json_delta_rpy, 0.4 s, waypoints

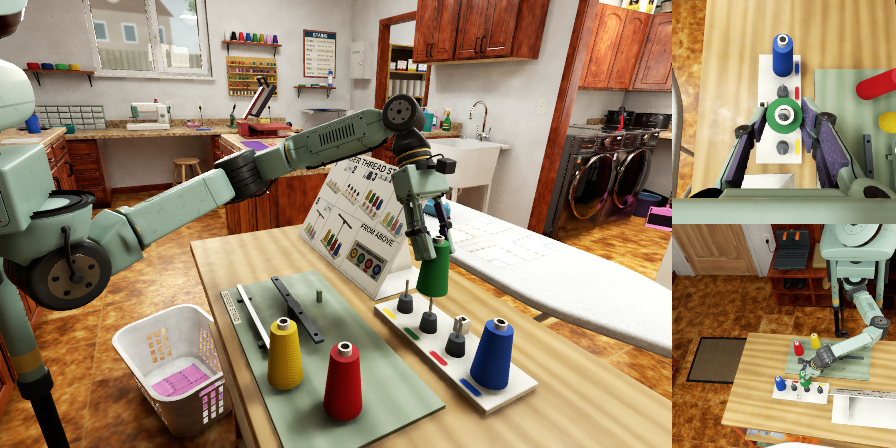R 807 -197 186, 0 -51 -86, -100 -2 1, 43. Base. Camera 383 -638 448, 42 83 -36, 89 -45 2

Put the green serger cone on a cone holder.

{"arm": {"position": {"x": 2.8, "y": -0.8, "z": -20.9}, "rotation": {"roll": 0.2, "pitch": -0.2, "yaw": 0.1}, "grip": 0.28}, "base": {"forward": -0.2, "left": 0.1, "turn_left": 0.0}}
